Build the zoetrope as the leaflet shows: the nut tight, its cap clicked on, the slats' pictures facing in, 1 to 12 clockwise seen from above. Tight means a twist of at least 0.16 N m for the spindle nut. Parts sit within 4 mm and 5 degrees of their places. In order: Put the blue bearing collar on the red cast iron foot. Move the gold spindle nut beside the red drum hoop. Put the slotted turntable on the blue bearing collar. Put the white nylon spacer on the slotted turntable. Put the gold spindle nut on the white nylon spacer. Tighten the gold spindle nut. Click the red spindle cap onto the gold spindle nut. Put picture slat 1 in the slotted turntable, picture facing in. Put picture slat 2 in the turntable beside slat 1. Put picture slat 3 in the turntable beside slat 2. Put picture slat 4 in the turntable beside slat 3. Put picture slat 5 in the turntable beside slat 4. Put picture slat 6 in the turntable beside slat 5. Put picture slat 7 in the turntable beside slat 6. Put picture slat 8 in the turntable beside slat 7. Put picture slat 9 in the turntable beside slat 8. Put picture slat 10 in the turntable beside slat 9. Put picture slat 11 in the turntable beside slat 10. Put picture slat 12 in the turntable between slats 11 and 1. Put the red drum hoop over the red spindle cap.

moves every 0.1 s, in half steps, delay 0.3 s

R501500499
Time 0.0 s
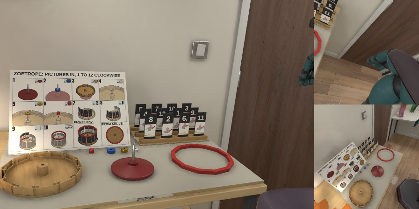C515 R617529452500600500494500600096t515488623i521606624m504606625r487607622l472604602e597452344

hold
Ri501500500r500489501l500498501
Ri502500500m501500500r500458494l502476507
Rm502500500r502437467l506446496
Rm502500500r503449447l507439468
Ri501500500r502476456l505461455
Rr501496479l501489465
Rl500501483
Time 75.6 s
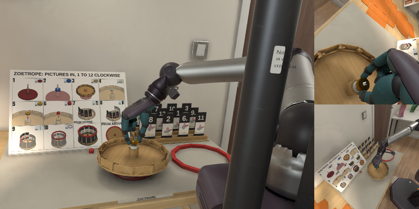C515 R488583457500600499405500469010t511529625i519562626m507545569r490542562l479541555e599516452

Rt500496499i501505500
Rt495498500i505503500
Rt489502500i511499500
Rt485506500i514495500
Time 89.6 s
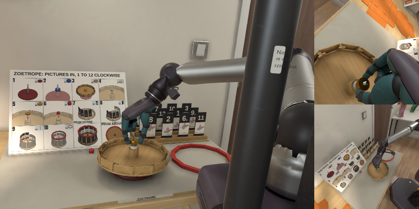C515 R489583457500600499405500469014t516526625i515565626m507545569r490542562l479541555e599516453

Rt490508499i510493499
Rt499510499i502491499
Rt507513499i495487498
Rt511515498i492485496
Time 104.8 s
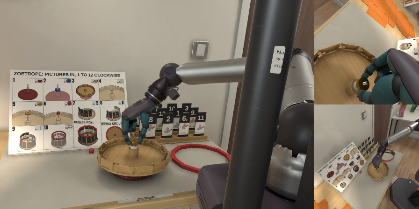C515 R489583457500600499405500469010t514529625i518563626m507545569r490542562l479541555e599516453

Rt495498500i506503500
Rt489502500i511499500
Rt485506500i514495500
Rt488508500i510493500
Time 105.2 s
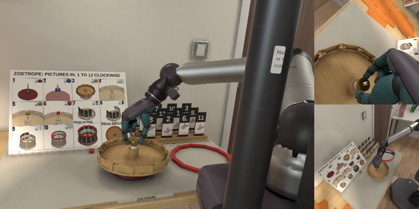C515 R489583457500600499405500469015t516525624i515567625m507545569r490542562l479541555e599516453

Rt496509500i503491499
Rt506512499i496487497
Rt511515498i492485496
Rt513510499i493489496
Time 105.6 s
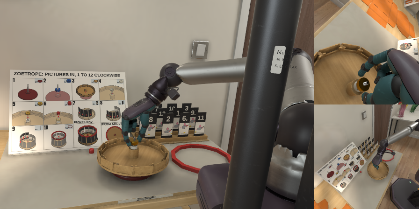C515 R489583457500600499405500469010t501529624i530564626m507545569r490542562l479541555e599516453

Rt513509499
Rt514509498
Rt513511497i495488495
Rt513512496i494488495
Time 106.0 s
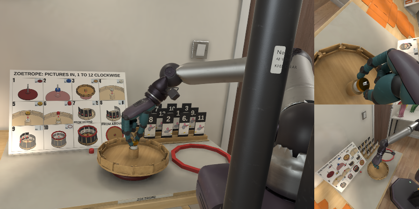C515 R489583457500600499405500469002t502534624i527559626m507545569r490542562l479541555e599516453

Rt513513496i493487495
Rt513514495
Ri496486495
Rt509517495
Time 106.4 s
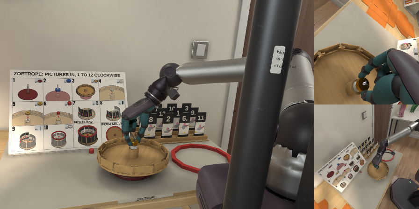C515 R488583457500600499405500469007t506531624i525561626m507545569r490542562l479541555e599516453

Rt503500499i497501499
Rt502497500i498504500
Rt501496500i499505500
Rt498497500i503504500
